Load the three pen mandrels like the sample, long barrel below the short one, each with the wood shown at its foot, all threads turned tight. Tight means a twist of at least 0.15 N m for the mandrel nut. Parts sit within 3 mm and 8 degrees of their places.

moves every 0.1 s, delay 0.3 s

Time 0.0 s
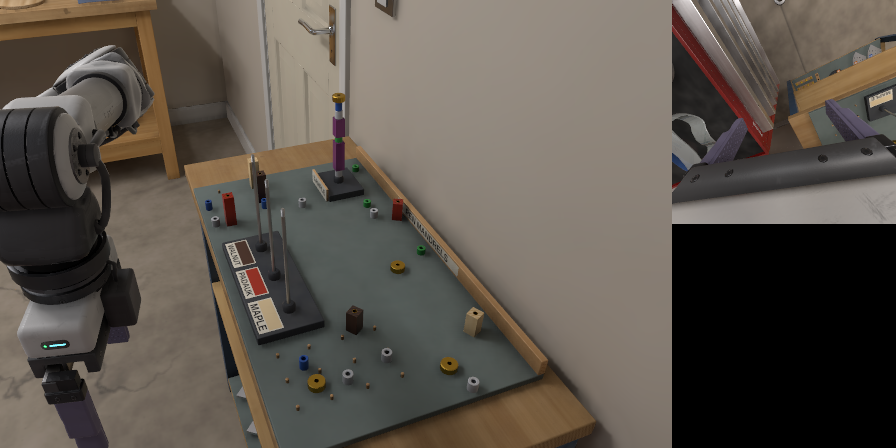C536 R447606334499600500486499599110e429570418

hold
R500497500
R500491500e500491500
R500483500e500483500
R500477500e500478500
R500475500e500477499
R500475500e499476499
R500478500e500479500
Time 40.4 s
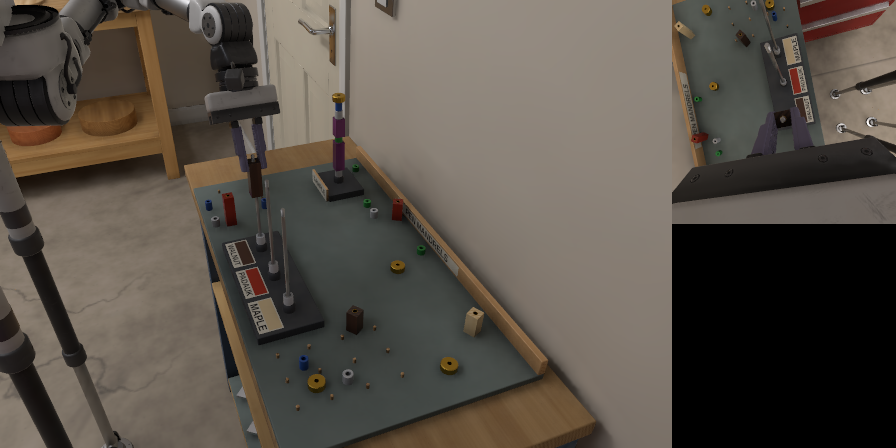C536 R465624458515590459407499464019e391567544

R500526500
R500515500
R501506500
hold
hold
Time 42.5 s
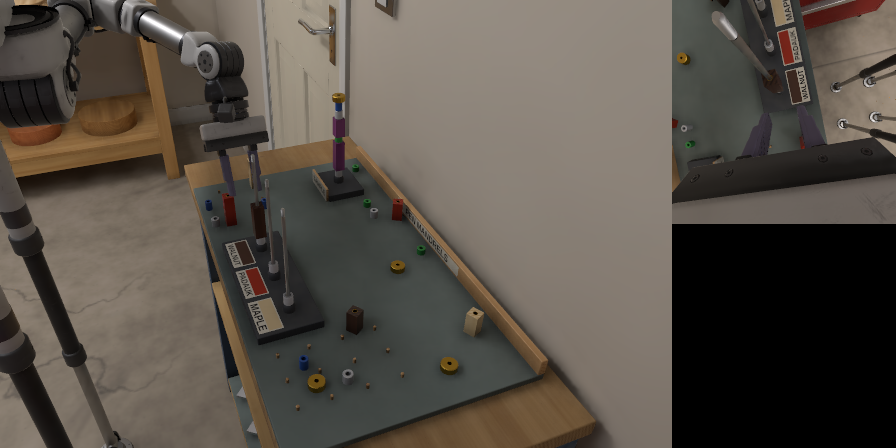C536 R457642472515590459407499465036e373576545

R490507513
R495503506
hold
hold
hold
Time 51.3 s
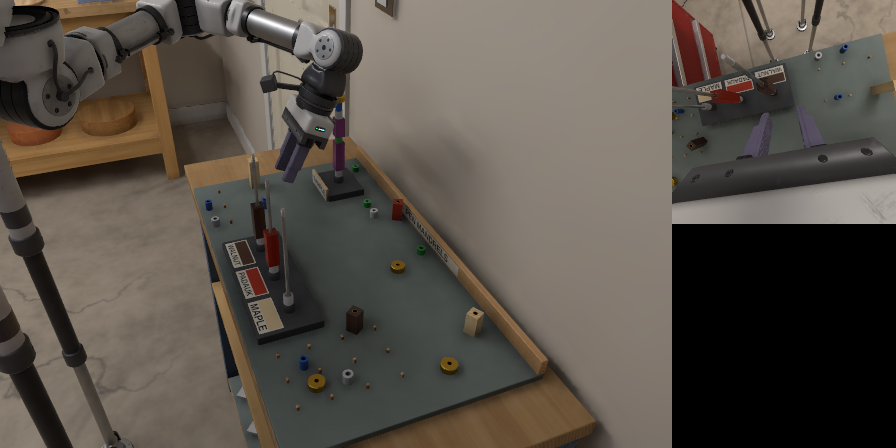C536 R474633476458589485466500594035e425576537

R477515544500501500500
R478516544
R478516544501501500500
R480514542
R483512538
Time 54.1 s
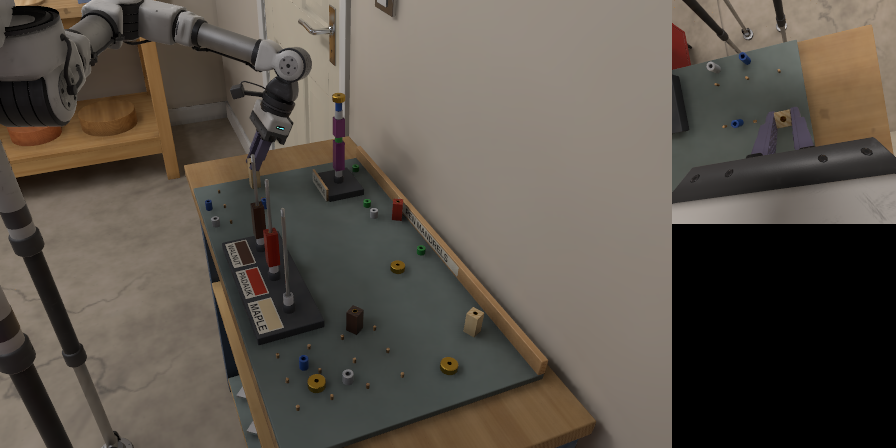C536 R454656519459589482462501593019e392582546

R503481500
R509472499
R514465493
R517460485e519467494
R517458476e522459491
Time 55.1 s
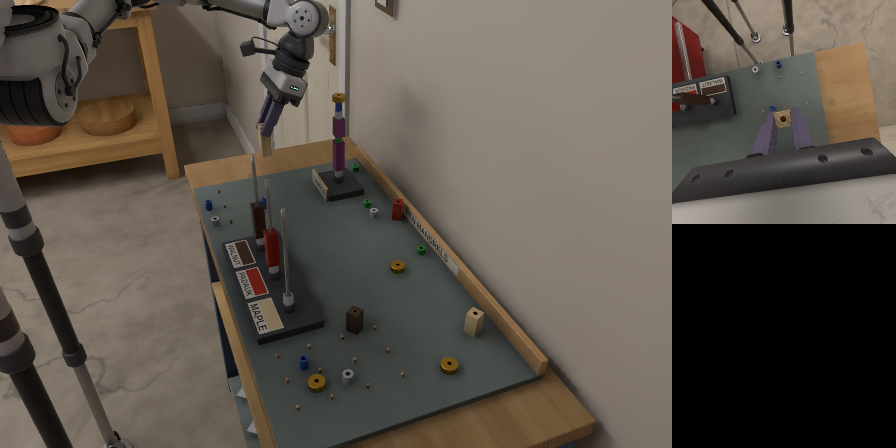C536 R464627506458589483463500593019e403562541

R509473455
R509475454
R509477453
R509478452
R508480451500501500500
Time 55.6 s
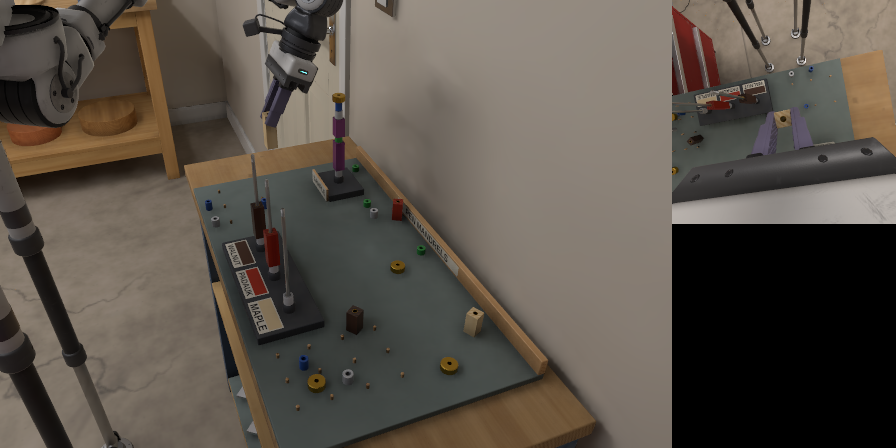C536 R469613485458589484463500593019e412556537

R508482450
R508484450
R508486449499500500500
R508489449e533499475
R508491448e537510475
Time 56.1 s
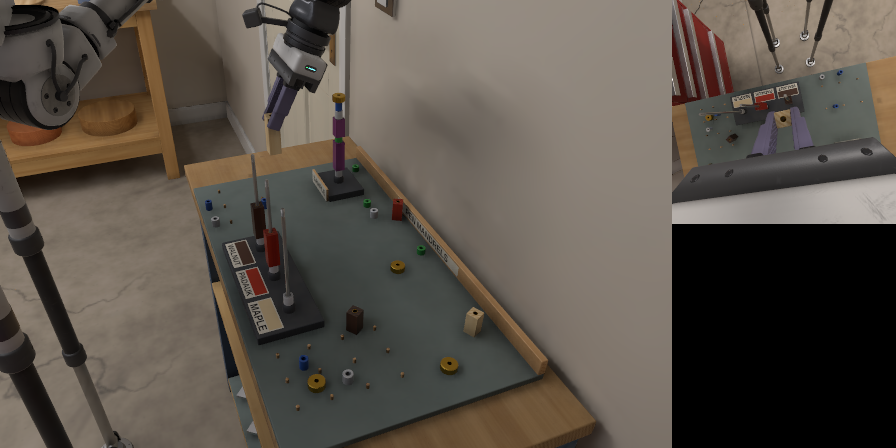C536 R474601456458589485464499593019e431549525

R508495450e535510473
R507499453
R506503459
R506507468
R505507480
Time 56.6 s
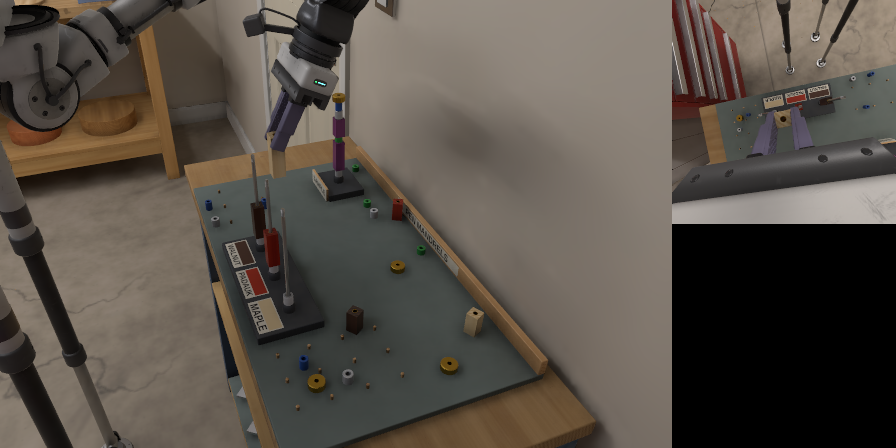C536 R477597431458589485464499593019e446551514

R502503492
hold
hold
hold
R500506500501501499500
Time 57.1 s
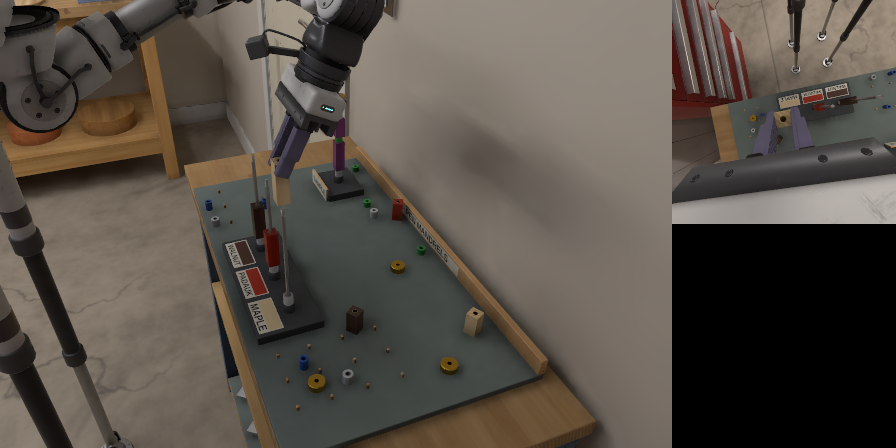C536 R479599419458589485464499593019e455552504

R500510501
R500512501
R501512500500500499500
R500516500
R500522500e502507502
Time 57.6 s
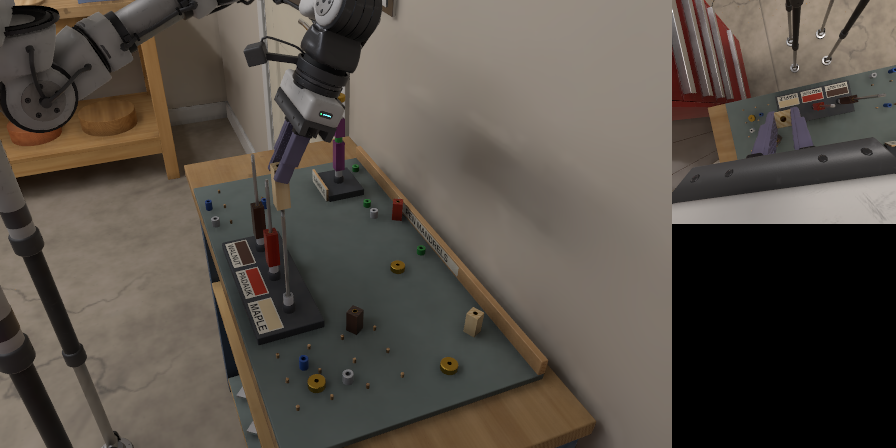C536 R479602419459590486465499594019e455553504

R500530500e503511502
R500535500e504515502
R500537500e504517503
R500537501e505517501
R500538501e504517502
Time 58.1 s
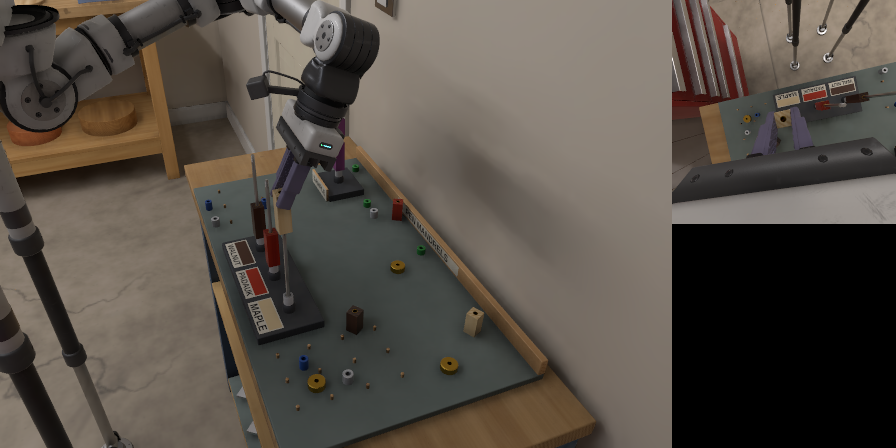C536 R479616419459590486465499594019e456559505

R500538500
R500537500
R500535500
R500526500
R500515500
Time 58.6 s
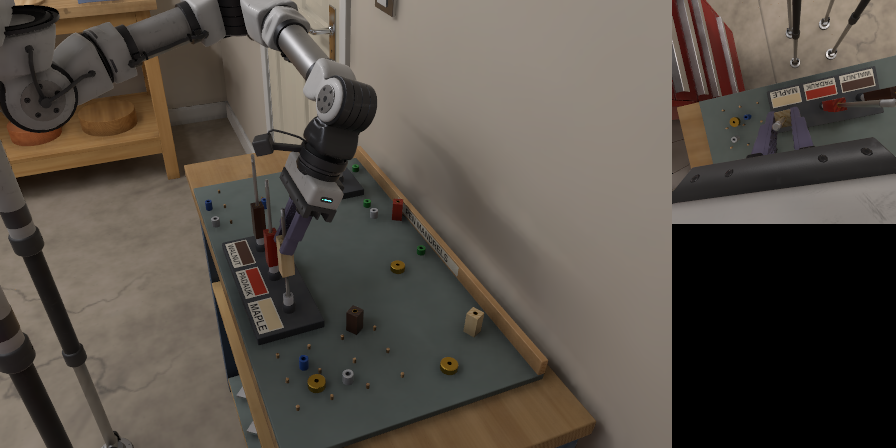C536 R479634419459590485465499594019e458567506

R500506500
hold
hold
R500501500500500500513
hold
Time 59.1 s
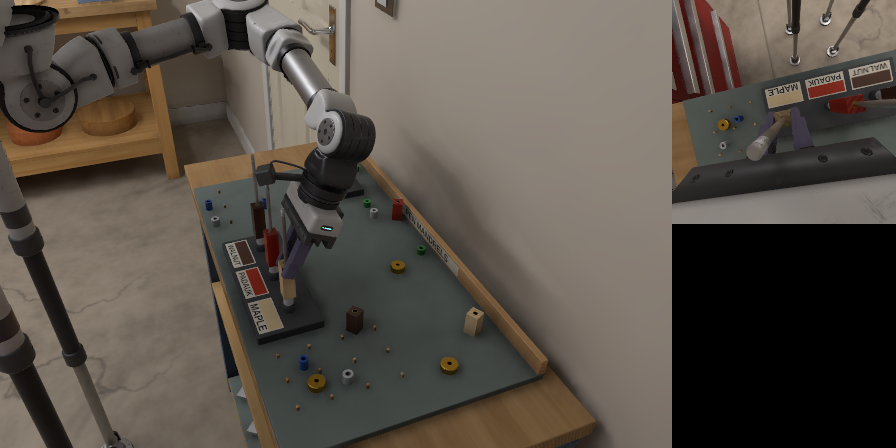C536 R479644419459590486465499594019e460573505

hold
hold
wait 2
R505498503
R515496508
R524493515
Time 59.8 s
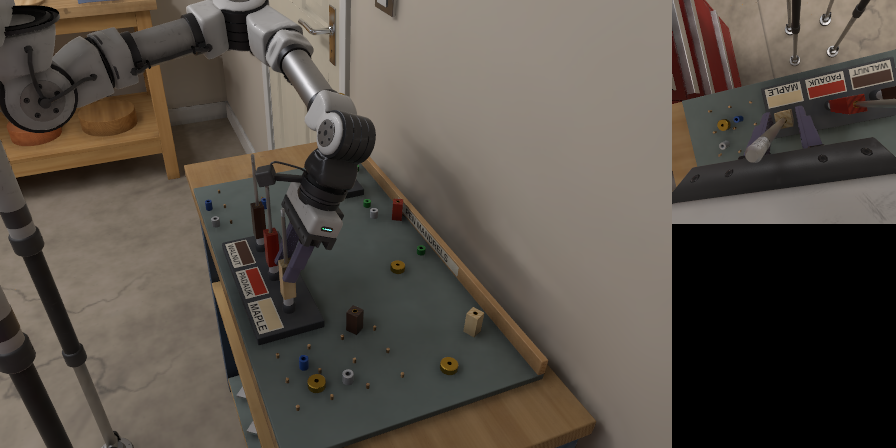C536 R479644419459590486465499594032e460573505

R531489521500499499500
R534484528501499497500e496489503
R533479534502499496500
R529476539502499495500
R526475542502499494500
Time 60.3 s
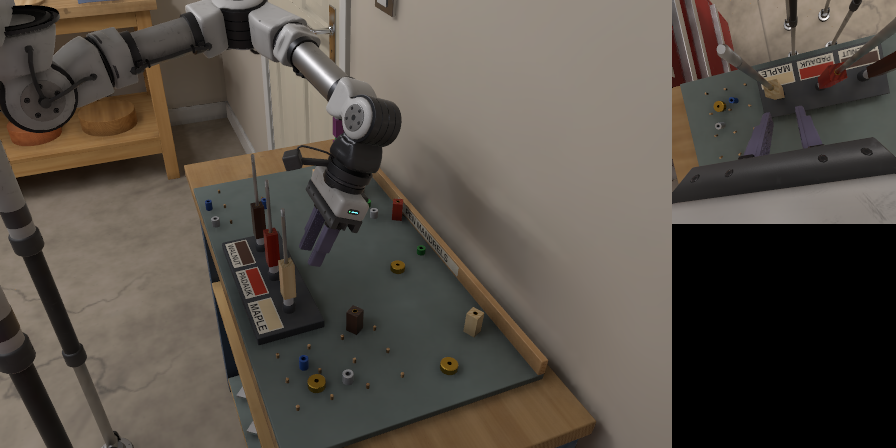C536 R492640428461591486464500593032e459571506

R522475544503498494500
R518475545503498494500
R516475546503499494500
R513475547503499494500
R511477548503498494500e479483514
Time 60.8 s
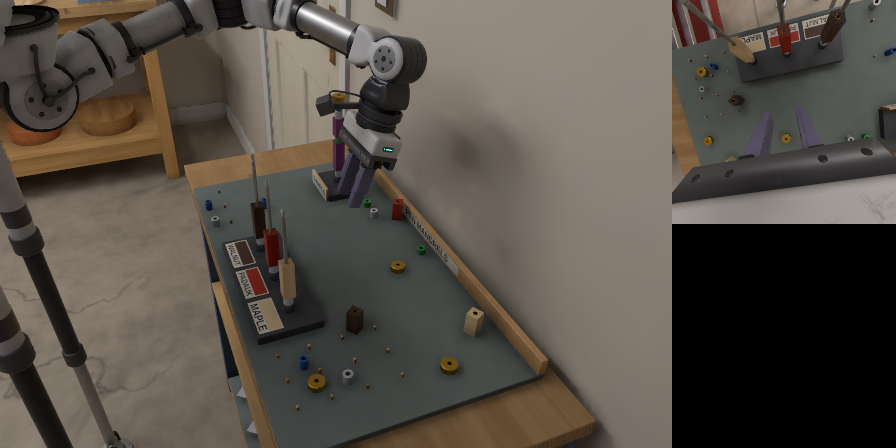C536 R506626450471595488462500592032e452563513

R509478550503498493500
R507479551504498493500
R505482551504499494500
R504485552503499494500
R503489554503498494500
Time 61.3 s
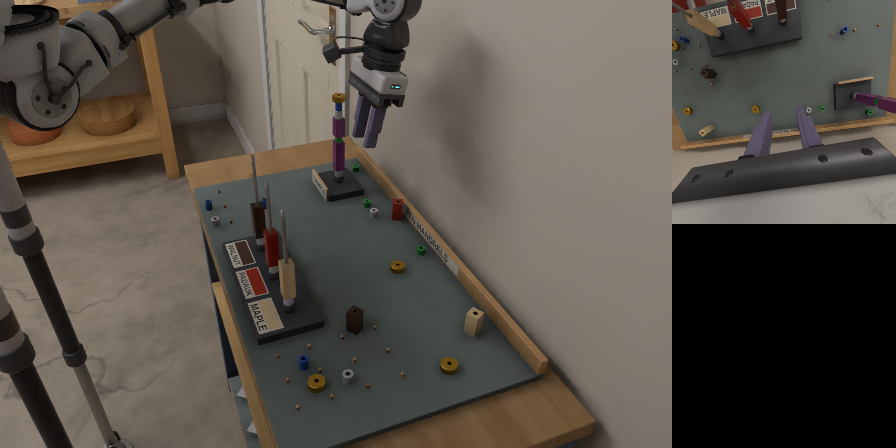C536 R512614477483598493459500591032e440555521

R501494554503498494500
R500500554503498495500
R499508553503499495500e480503512
R497517551502499496500
R496526546502499497500
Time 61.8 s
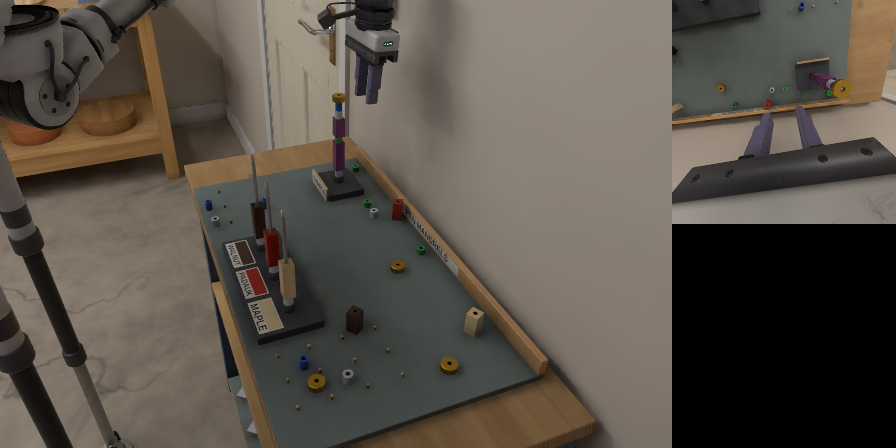C536 R513609505494600497456500590032e429554529

R496536540
R497543532
R498547525
R498550519
R498552514
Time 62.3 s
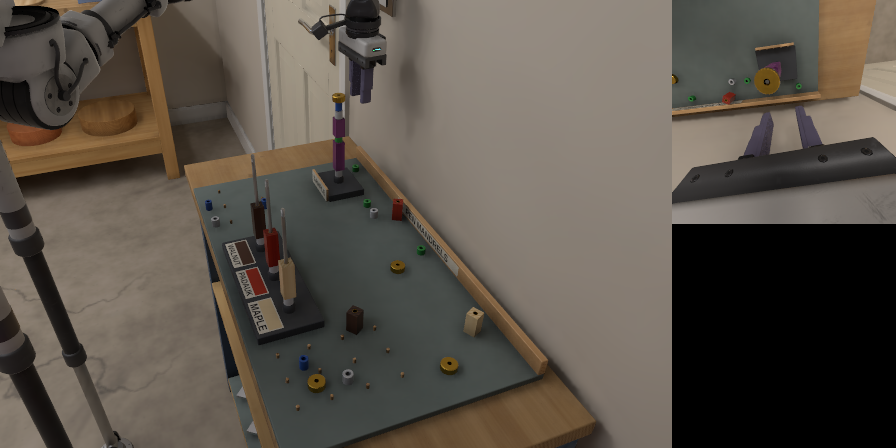C536 R512625528498600499455500589032e423563535

R498552509
R499549505
R500542503
R500534502
R500522500
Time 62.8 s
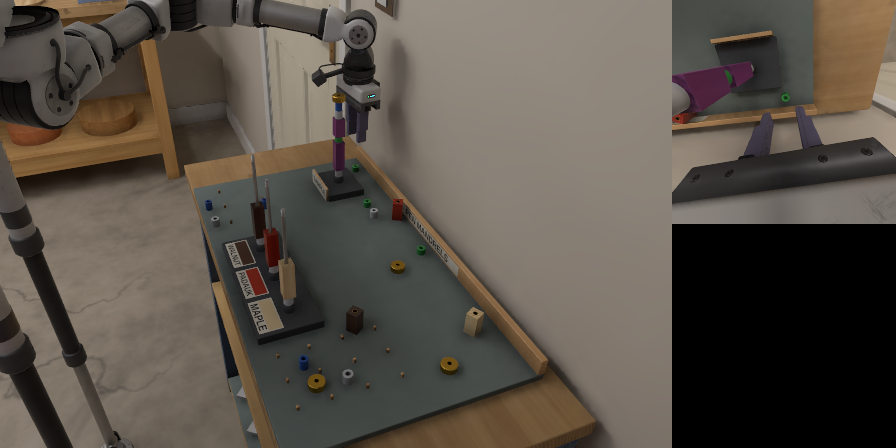C536 R511652535498600499455500589032e423577537

R500509500
hold
hold
R500500500
R500504500
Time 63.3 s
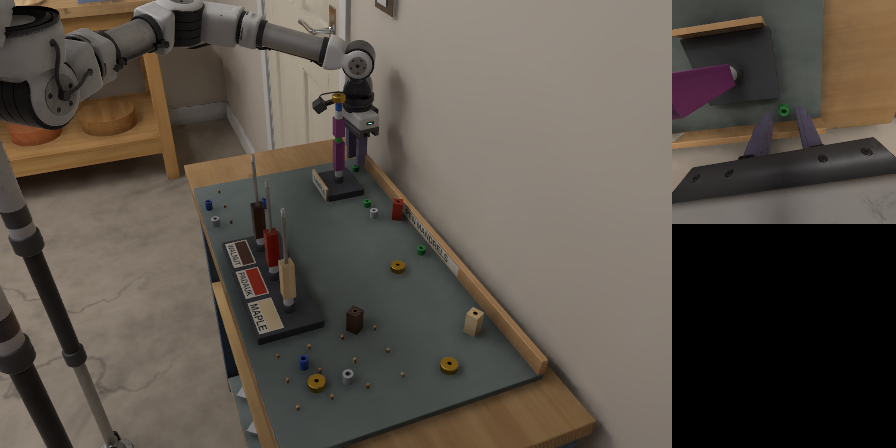C536 R511662536498600500455500589032e424582537

R501511500
R501515499500500499500
R500513500
R499508500
R500503500
hold
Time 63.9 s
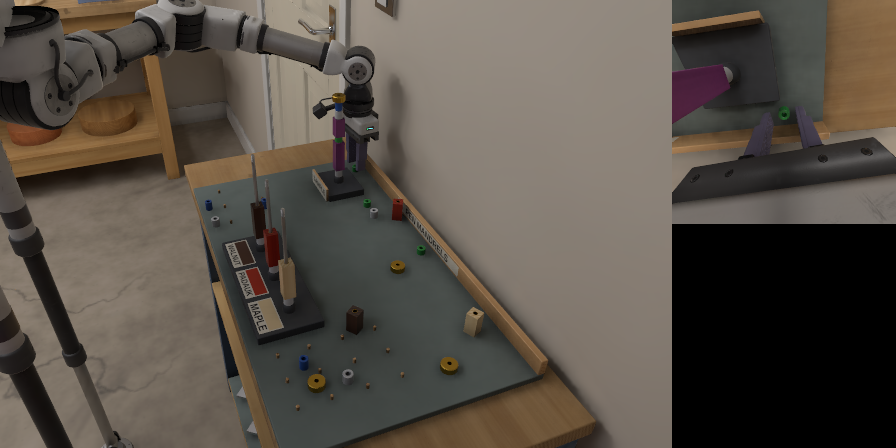C536 R511666535499600500455500589032e424584537

hold
hold
R500500500500500500468
hold
hold
hold
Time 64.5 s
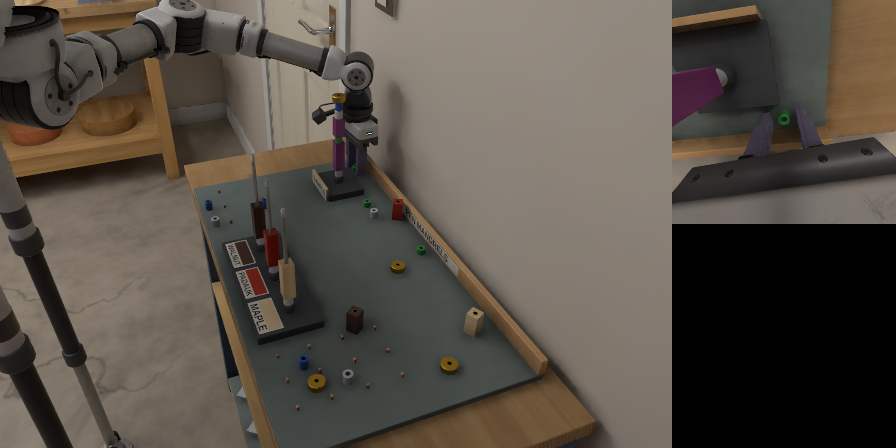C536 R511668535499600500455500589032e424585537

hold
hold
R500496500
R500490500
R500480500
R500471500
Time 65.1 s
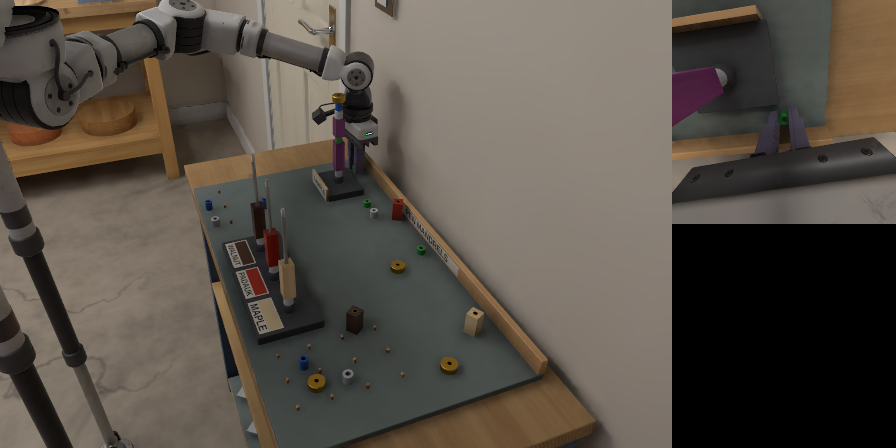C536 R511668535499600500455500589014e424585537

R499462499500497500500
R499454498499492500500
R498449497500489501500
R497448495500487501500
R496449492500485500500
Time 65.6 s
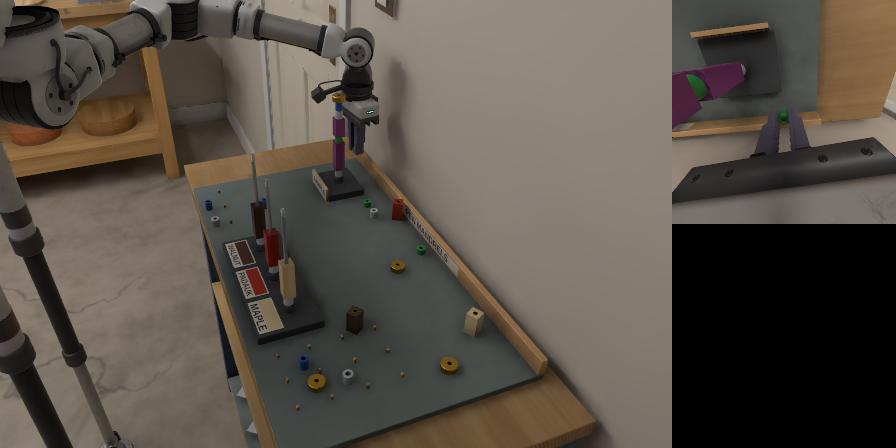C536 R511651535500600499450500587014e422576538

R494450491499484500500
R493450488499483500500
R492451485500482500500e493467493
R489454481500482501500e492475495
R487457478500482501500e491485498
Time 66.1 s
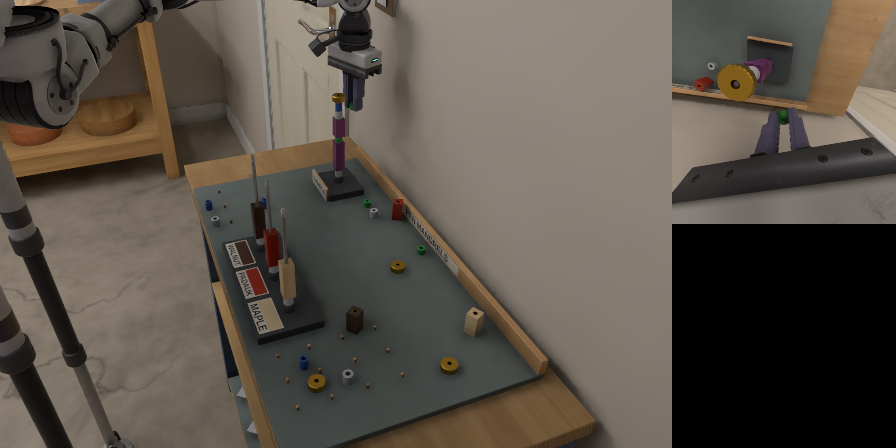C536 R508623531500600499428500569014e418561536

R485462474500482500500e489485498
R483467470500482500500e489491500
R480472465499482500500e489492500
R478480463499482501500e488489499
R476487460499482501500e490496501
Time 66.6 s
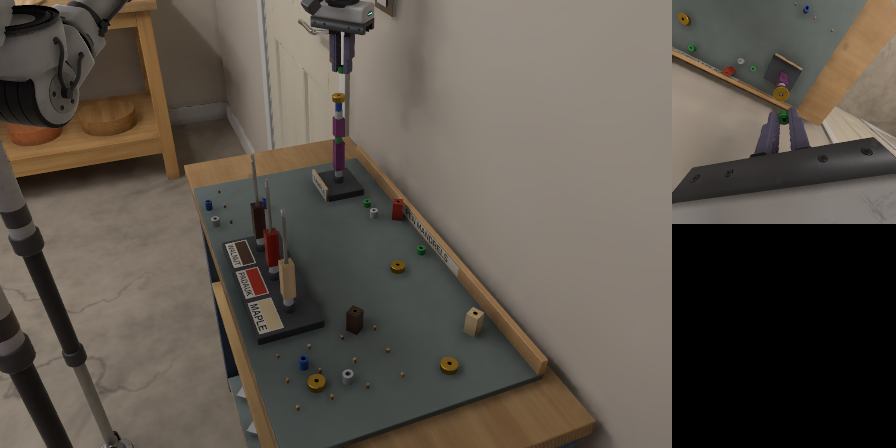C536 R502602520499600500410499545014e414552535

R475494458500482500500e491498502
R475501457500482500500e494503503
R475505456499482500500e498506503
R475510456499482501500
R475515457499483501500e502503501
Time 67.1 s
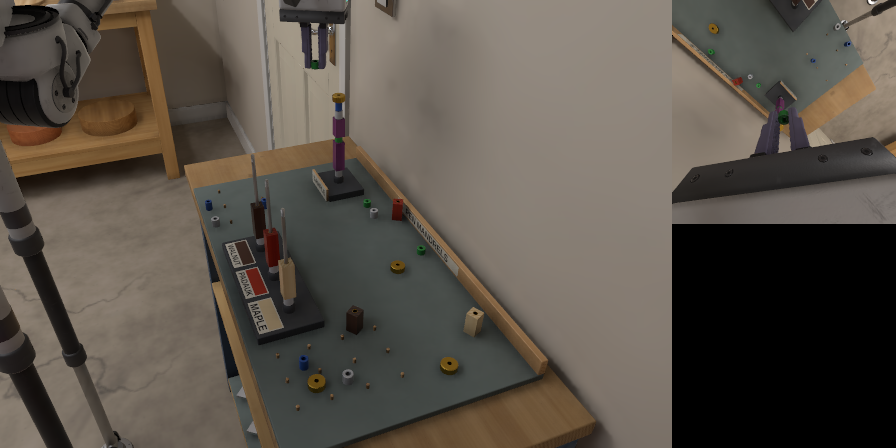C536 R488594497500600500400500509014e407548535

R475518457499484500500e506509502
R476520458499484500500e508508501
R478521461500485500500e514512501
R480521464500488500500e516511500
R482520469499491500500
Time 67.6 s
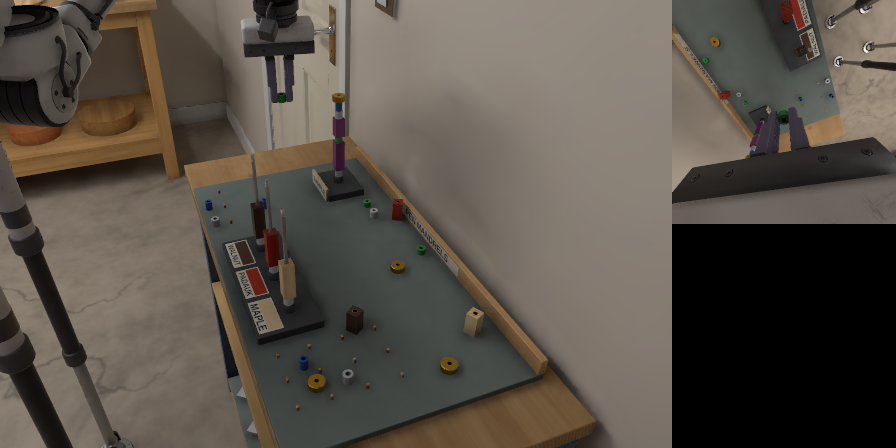C536 R475601476499600500402499481014e408550536

R486516476
R491510484499498500500
R496505493
hold
hold
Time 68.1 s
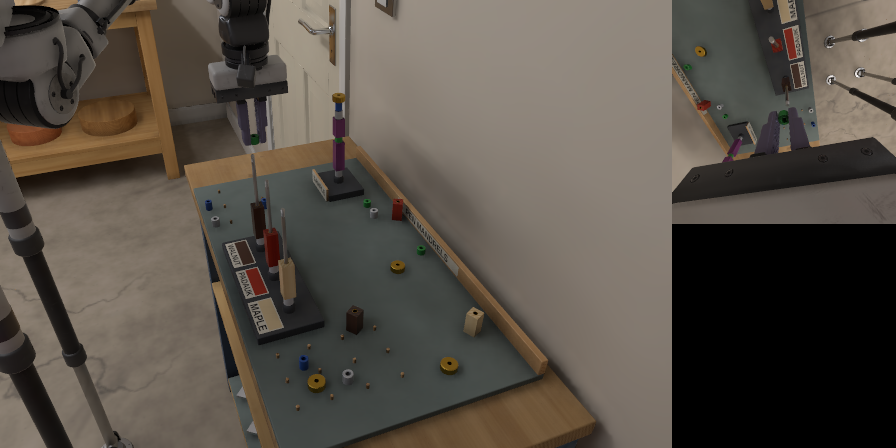C536 R465611459499600500406499465014e415553535

hold
R501504500501500501506
R501509500
R501511499
R500511499
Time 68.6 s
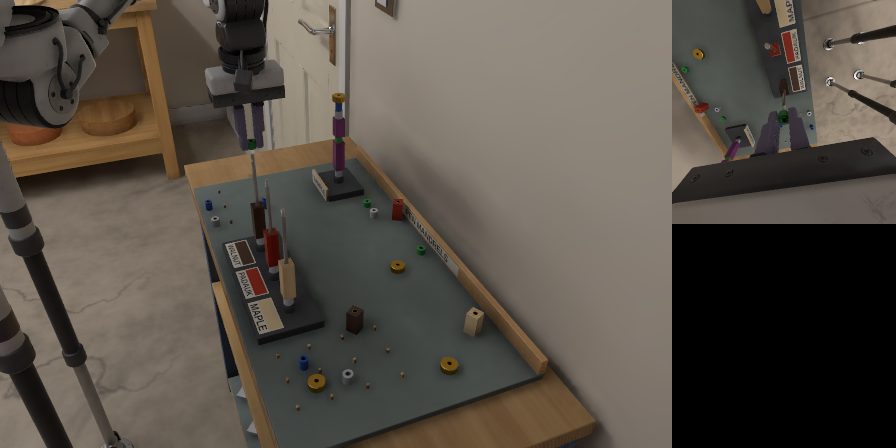C536 R465612459499600499407499464014e415553535

R500512500
R501515500499500499500
R501515500495500498500
R501516500490500496500
R501517500487500494500
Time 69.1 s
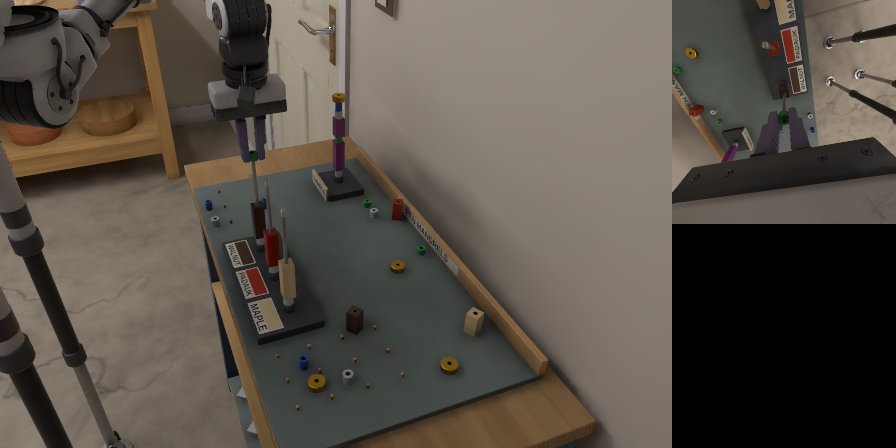C536 R465618459499600500407499464014e417555535

R501514500486500494500
R501514500486500495500
R501515500486500495500
R501515500487500494500
R501515500488500495500
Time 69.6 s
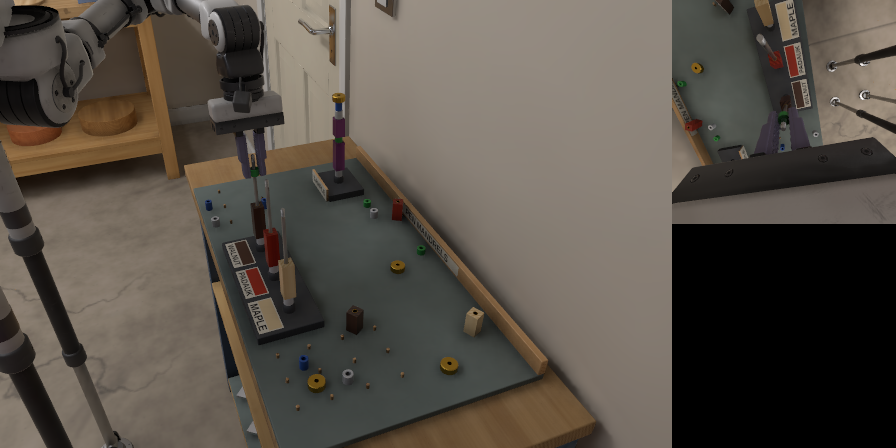C536 R465625458506598479406499465015e408568541

R501519500493500497500
R501522501
R501518501
R501511501
R501505500
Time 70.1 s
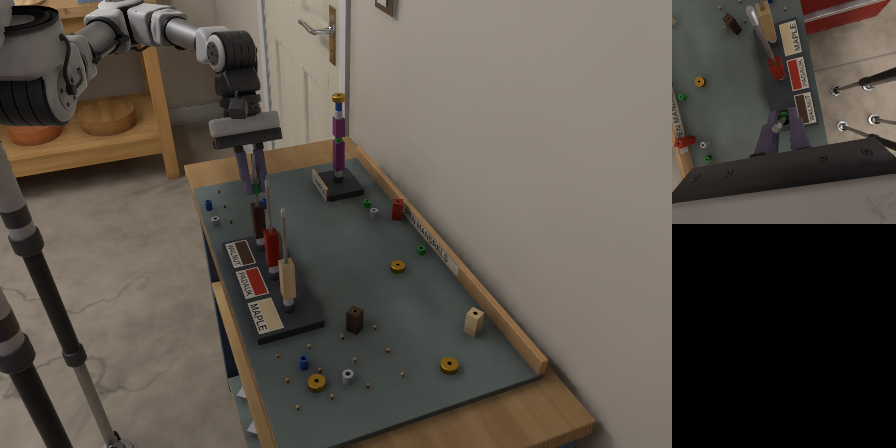C536 R465636458514591461406499465015e394587546

hold
hold
hold
R501500501500500500518
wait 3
R500500500
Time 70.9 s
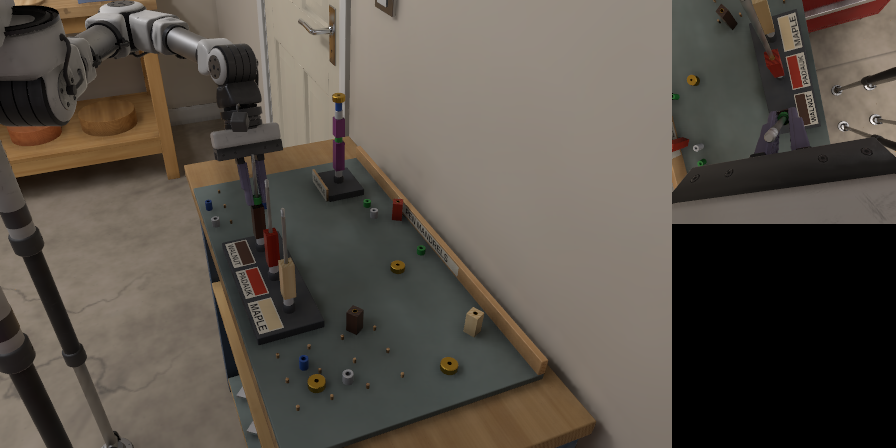C536 R465639458513591461406499465014e394588545

hold
R498498505500499500500
R496496515
R497495524500495500500
R502496530499488500500
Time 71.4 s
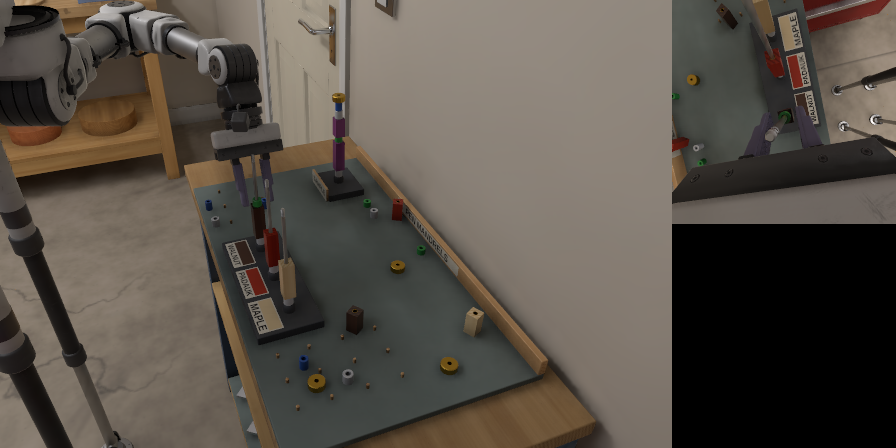C536 R465639458513591461406499465032e394588545

R508499531500483500500
R513501528500482500500
R517504524500482500500
R519505520500481500500
R520506517500481500500
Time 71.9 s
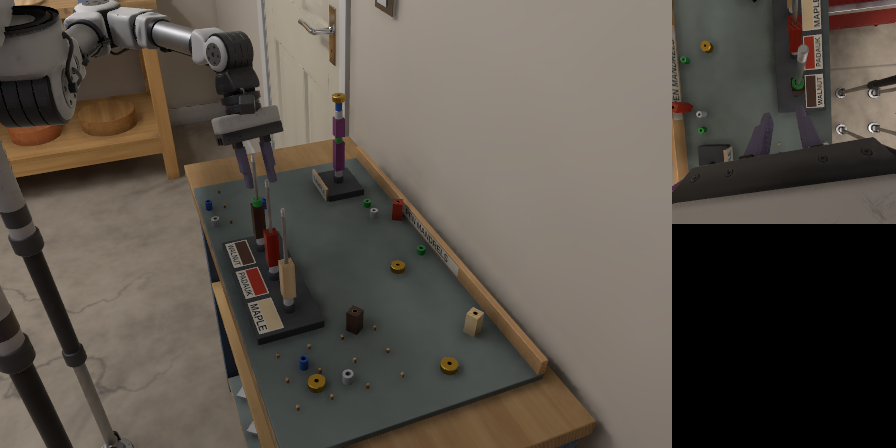C536 R467637472521591464415499448032e382588546

R522507515500482499500
R522507513500482499500
R521507512500482500500
R521508511500482500500
R522509510500482499500
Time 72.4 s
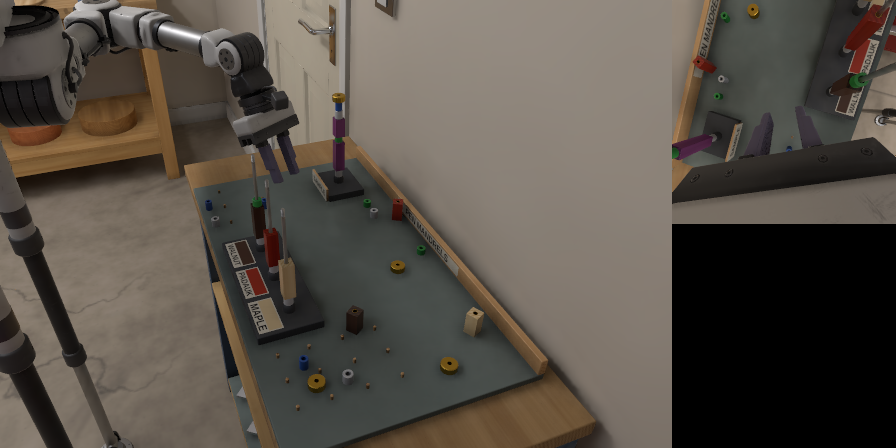C536 R478640482532591473437499422032e382587546

R521509509500482499500
R521508509500481500500
R522509509501481500500
R522510509501482499500
R522510509500482499500
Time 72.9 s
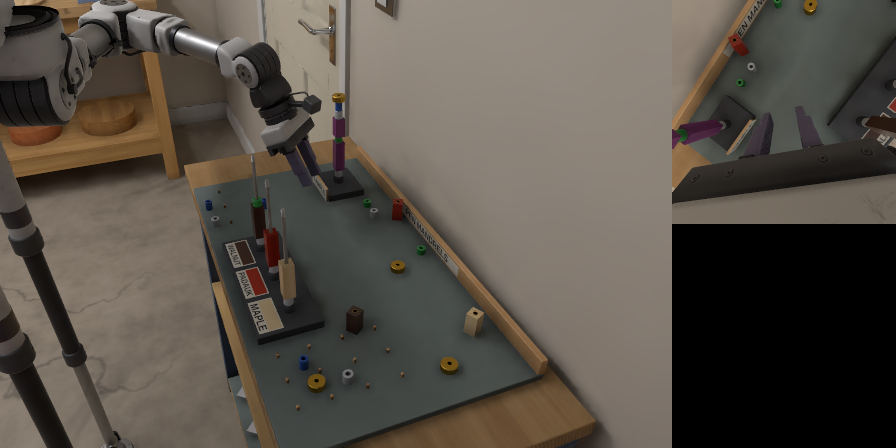C536 R489645487539591485467499406032e389588546

R522510509500482500500
R523512510500482500500
R523513510500482499500
R524514511500482499500
R525515511500482500500
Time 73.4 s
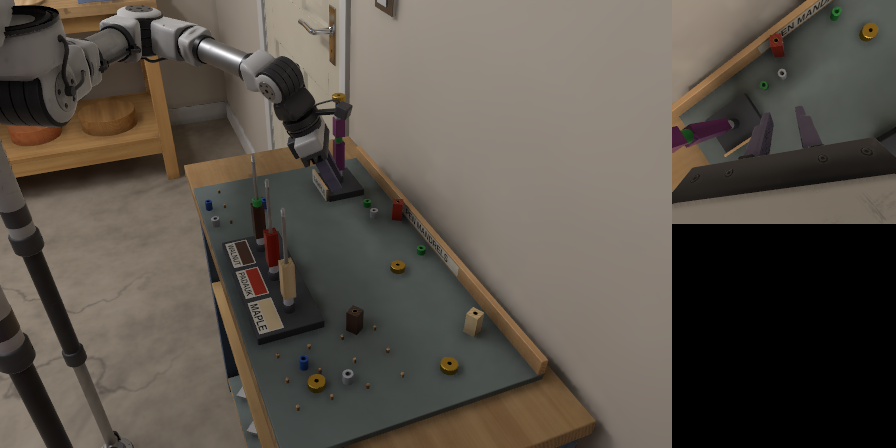C536 R501650492542591500501499400032e401590544

R524516512501484500500
R520515512501488500500
R513511510500493500500
R506505504
hold
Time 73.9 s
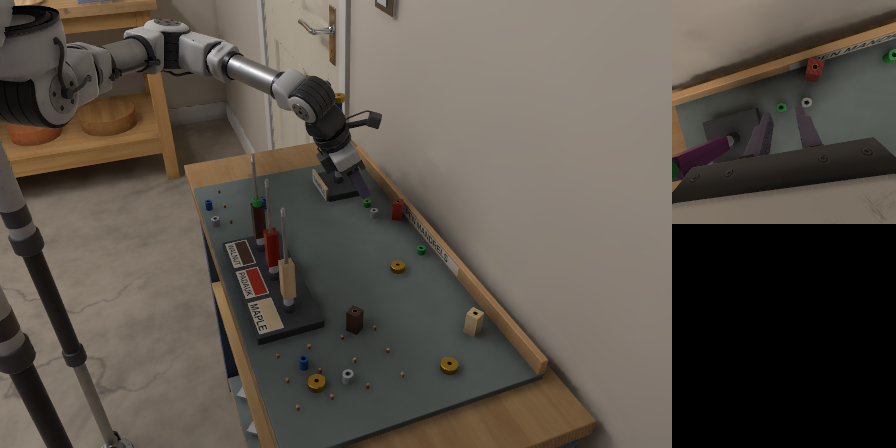C536 R514659498540591513532500405032e415596540

hold
hold
R500508500
R499515500501500499500
R499515500
R500510501
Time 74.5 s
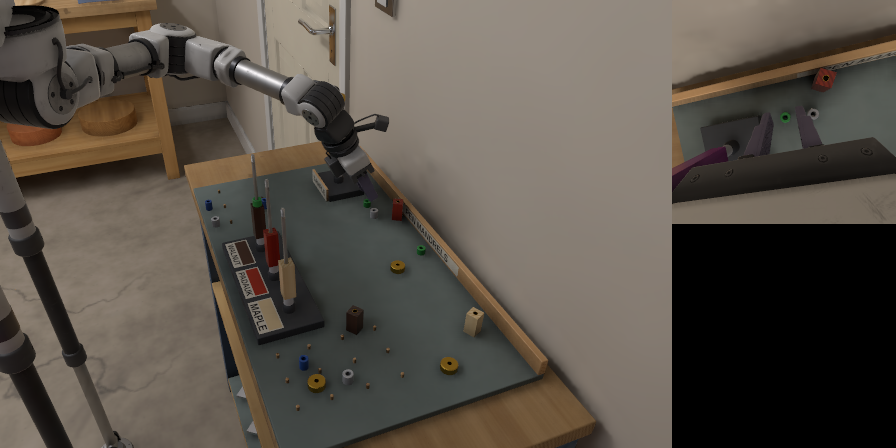C536 R517661499540591515536500407032e417598539

R500505500
R500502500
hold
hold
R500500500500500500468
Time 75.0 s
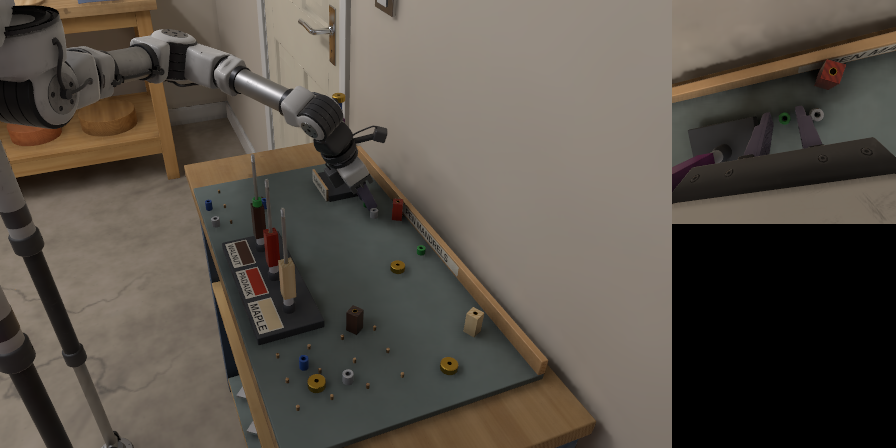C536 R516667499540590516536500407032e417601539

hold
hold
hold
hold
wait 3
R500499500
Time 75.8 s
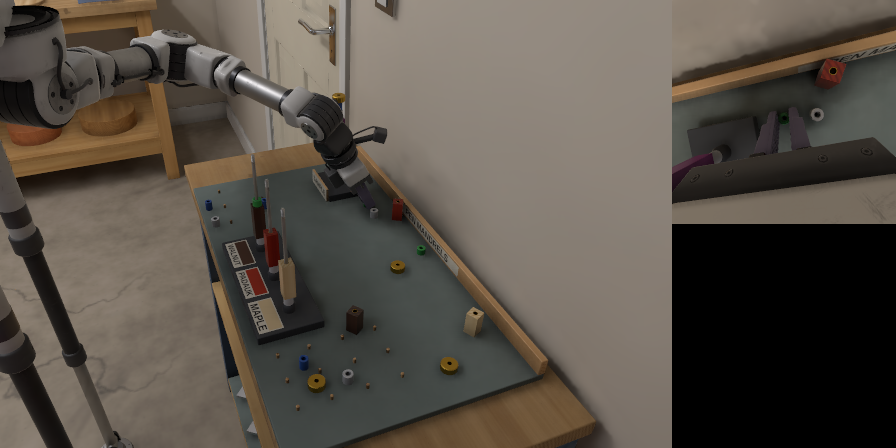C536 R516667500540590516536500407014e417601539

R500493500
R499486499
R496478492
R492473482500501500500
R489468472500502500500
R486466466499503501500
R484466463500504501500
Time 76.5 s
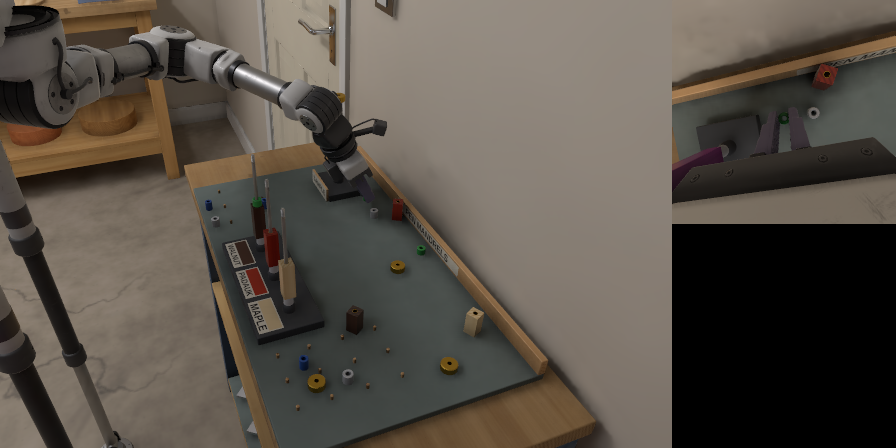C536 R515660497541590515535500406014e417597539

R483468461500504500500
R483469460500504500500
R483469459500505500500
R482470459500505501500
R482471459500505501500
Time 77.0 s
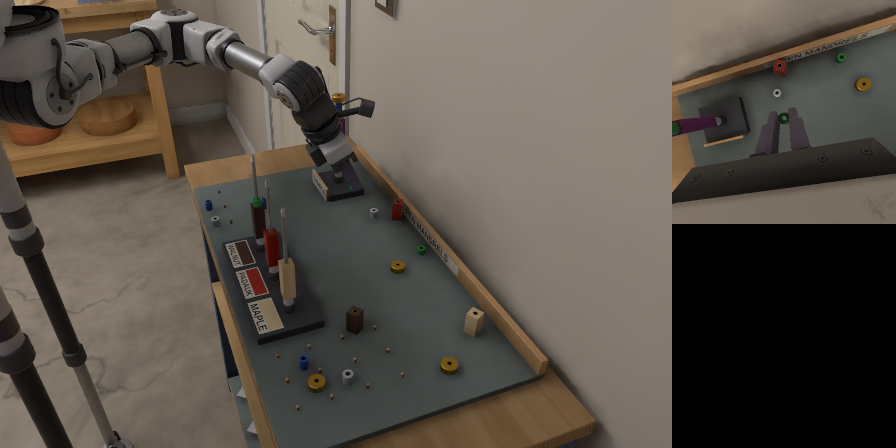C536 R507642479541590513530500404014e423588538

R482472458500505500500
R482473457499505500500
R482474457499505500500
R482475456500505500500
R481477456500504501500
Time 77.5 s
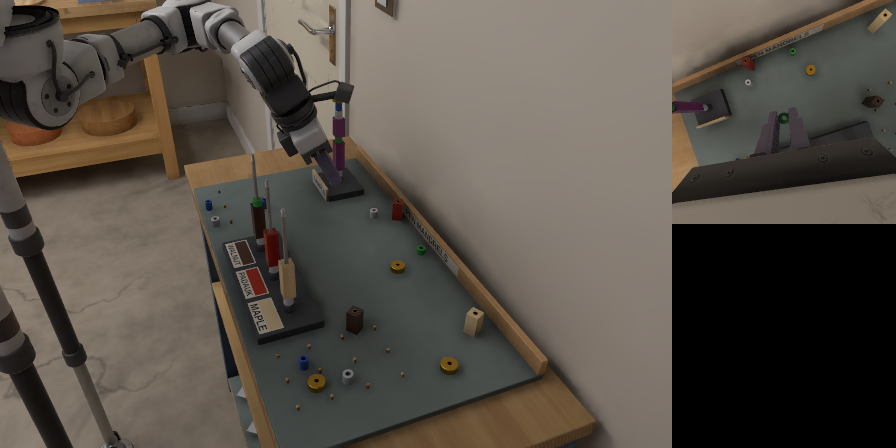C536 R497626456542590509520500402014e434579531

R481479455500504501500
R482483457500504500500
R483487459500503500500e525478469
R486493466500502500500e517473472
R489498474e512480479
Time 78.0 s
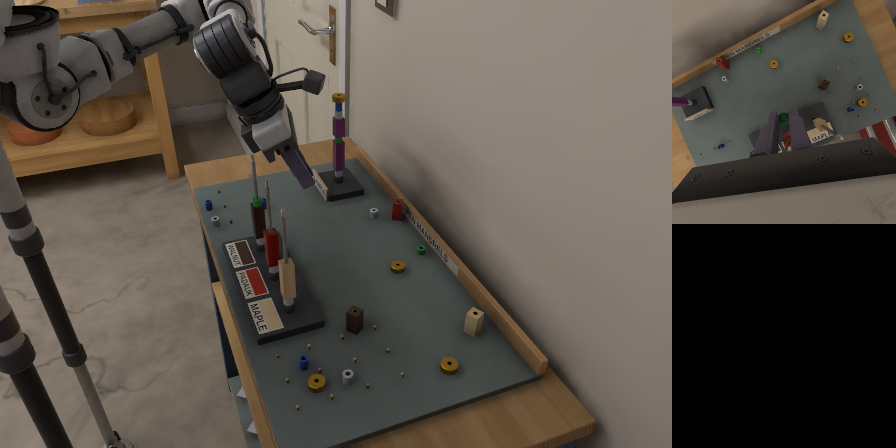C536 R487614435542590506513500401014e447571520

R494500486e506490489
R498500496e502498497
hold
hold
R501504500
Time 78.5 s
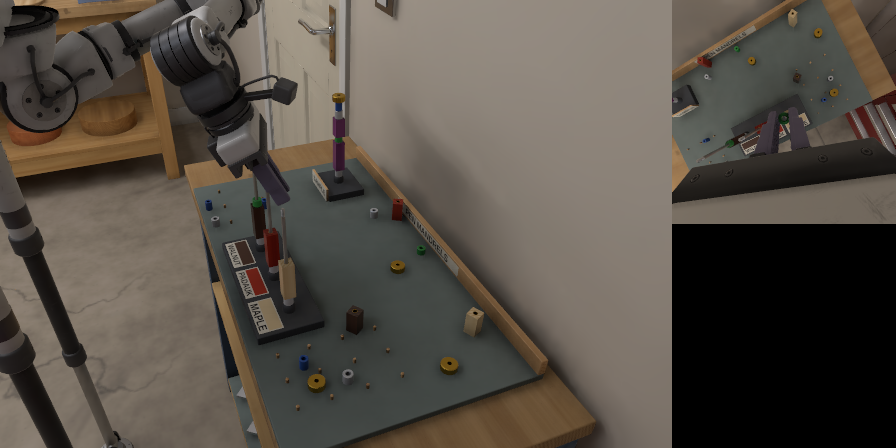C536 R481610420543590505510501401014e456561507

R501508500
R501510500
R500512500
R500517499
R500522499
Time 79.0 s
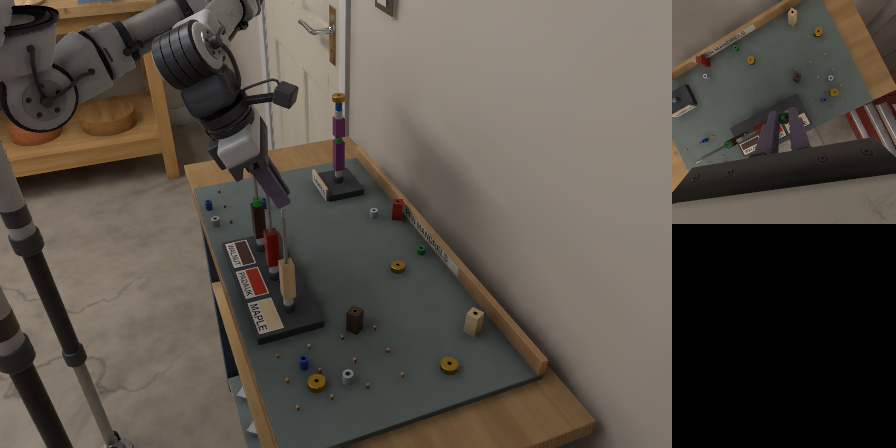C536 R481612420543590505510501401014e456562507

R500529500
R500534501
R500537500
R500535500
R500526500
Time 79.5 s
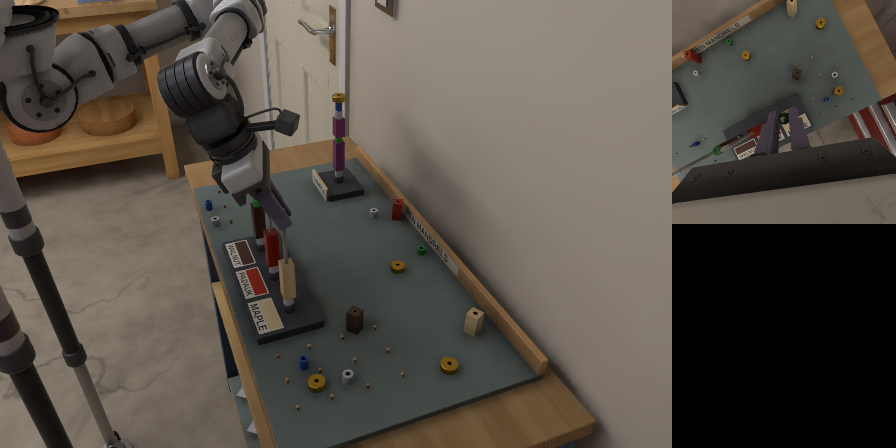C536 R481625420543590505510501401014e458568507

R500515500
R500506500
hold
hold
R500500500500500499511
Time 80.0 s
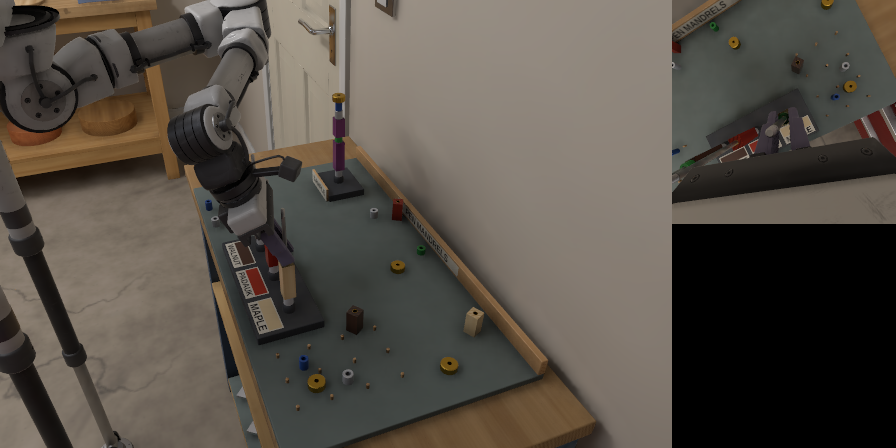C536 R481638420543590505510501401014e459574506

hold
R500500500500500500500
hold
hold
hold
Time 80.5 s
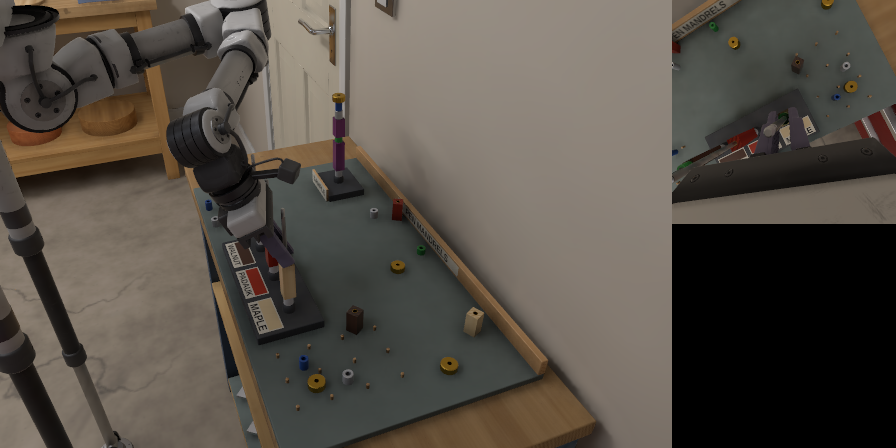C536 R481638420544590505510500401017e459573506

R499498500
R496489500
R493478500500501500500
R490466500500503500500
R489457500500507500500
R490451502500510500500
